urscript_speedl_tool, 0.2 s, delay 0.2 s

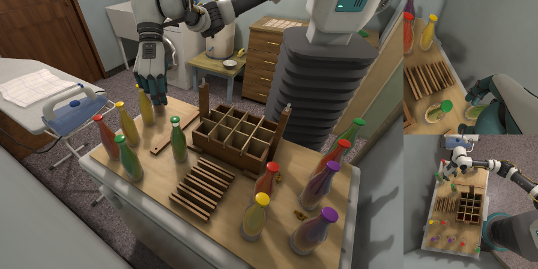R -117 307 476, 2 100 4, -3 4 -100, 39, tips 14 20 125, 24 74 125, 6 74 125, -10 41 66, -21 39 60. Base. Camera 1425, -2 70 71, 100 3 0

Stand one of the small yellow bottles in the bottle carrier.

speedl(in_tool([-0.198, -0.024, 0.021, -0.04, 0.01, 0.73]), a=5)
rq_move(154)
set_thumb([0.000, 0.000, 0.000])
set_index([0.000, 0.000, 0.000])
set_middle([0.000, 0.000, 0.000])
set_ring([0.000, 0.000, 0.000])
set_little([0.000, 0.000, 0.000])
set_base([0.000, 0.000, 0.00])
